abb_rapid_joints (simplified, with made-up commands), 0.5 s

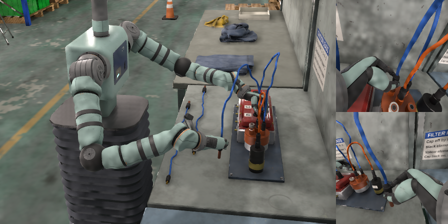R joints 14 47 -4 103 88 -57 55, 511 -265 994, 13 78 -61, 99 -17 0, 5, tips 14 26 104, 13 50 105, 6 38 53. L joints 54 22 -41 68 46 -37 91, 662 2 987, 22 -80 -56, -97 -26 0, 4, tips 11 -27 104, 15 -49 106, 6 -38 53. Torso joints 312. Base. Camera 576 -1479 1729, -18 88 -45, 98 18 -4
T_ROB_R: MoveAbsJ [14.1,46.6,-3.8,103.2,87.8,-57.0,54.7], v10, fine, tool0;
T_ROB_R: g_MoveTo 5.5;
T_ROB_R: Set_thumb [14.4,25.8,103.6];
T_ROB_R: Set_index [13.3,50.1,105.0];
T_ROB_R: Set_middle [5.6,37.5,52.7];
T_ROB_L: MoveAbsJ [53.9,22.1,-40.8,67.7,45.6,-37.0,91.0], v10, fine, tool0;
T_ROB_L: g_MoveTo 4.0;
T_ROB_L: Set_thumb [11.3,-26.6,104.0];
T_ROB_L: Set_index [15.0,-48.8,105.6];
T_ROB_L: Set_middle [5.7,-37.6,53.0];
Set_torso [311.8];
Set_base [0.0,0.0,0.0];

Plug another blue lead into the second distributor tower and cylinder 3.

T_ROB_R: g_MoveTo 0.0;
T_ROB_R: Set_thumb [15.1,38.8,99.6];
T_ROB_R: Set_index [15.4,37.3,99.8];
T_ROB_R: Set_middle [5.6,37.5,52.6];
T_ROB_L: MoveAbsJ [53.3,22.2,-40.9,67.5,45.4,-36.2,90.5], v20, fine, tool0;
T_ROB_L: g_MoveTo 0.0;
T_ROB_L: Set_thumb [14.0,-40.6,99.3];
T_ROB_L: Set_index [16.3,-33.3,99.4];
T_ROB_L: Set_middle [5.7,-37.7,53.0];
Set_base [0.1,0.1,0.0];
